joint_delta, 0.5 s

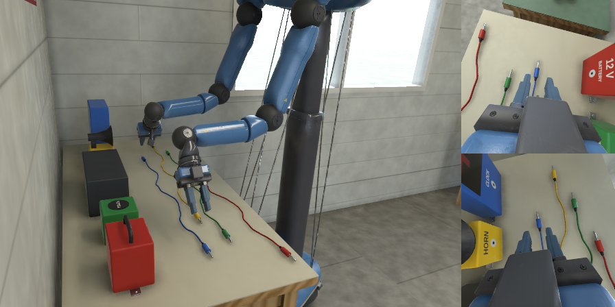R joints -14 18 70 -40 -96 101, 531 -249 914, 2 -66 -75, -100 -3 0, 32. L joints 6 13 76 -41 -87 88, 506 408 913, -3 65 -76, 100 4 0, 32. Torso joints 803. Base. Camera 816 1261 1405, -40 -86 -33, -91 40 5

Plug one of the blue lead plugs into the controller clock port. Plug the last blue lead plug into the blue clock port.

R502505459502529522500 L497505459498525526500 B500499500
